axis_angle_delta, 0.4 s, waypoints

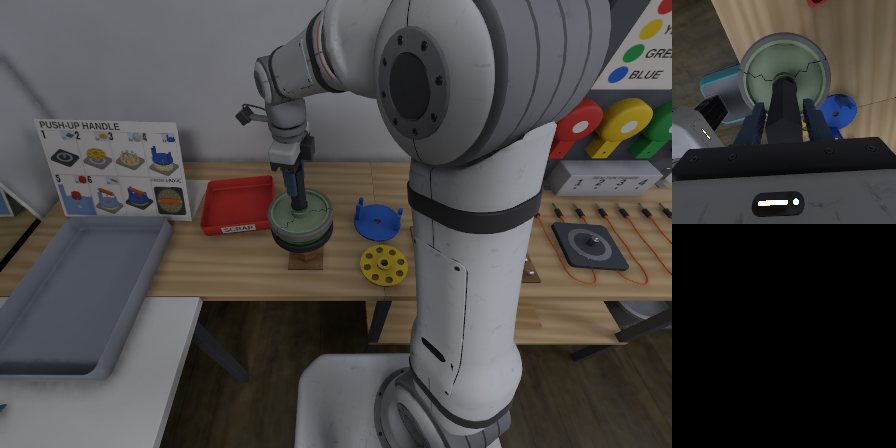R 478 235 296, 0 0 -100, 98 -22 0, 45. Base. Camera 0 150 742, 63 0 -78, -1 -100 0

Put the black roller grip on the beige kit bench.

position: 0.0 0.0 0.1; rotation: 0.00 -0.02 -1.00 0.2; gripper: 0.5
base: 0.0 0.0 0.0
